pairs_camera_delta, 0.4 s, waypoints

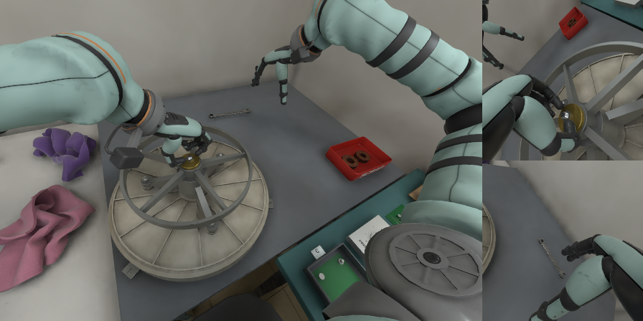R 68 -171 460, -10 65 75, -62 -63 46, 81, tips 13 -11 103, 20 89 104, 6 89 105. L -100 -3 365, -11 65 75, -77 43 -48, 11, tips 15 -23 90, 14 -57 92, 6 -37 61. Base. Head -30 38. Camera 434, 11 -65 -75

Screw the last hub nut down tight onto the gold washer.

R: position x=+0 y=+0 z=+0 thumb thumb_x=+0 thumb_y=+0 thumb_z=+0 index index_x=+0 index_y=+0 index_z=+0 middle middle_x=+0 middle_y=+0 middle_z=+0 | L: position x=+3 y=-14 z=-16 grip=+1 thumb thumb_x=+0 thumb_y=+0 thumb_z=+0 index index_x=+0 index_y=+1 index_z=-1 middle middle_x=+0 middle_y=+0 middle_z=+1 | head pan=-0.1 tilt=+0.0
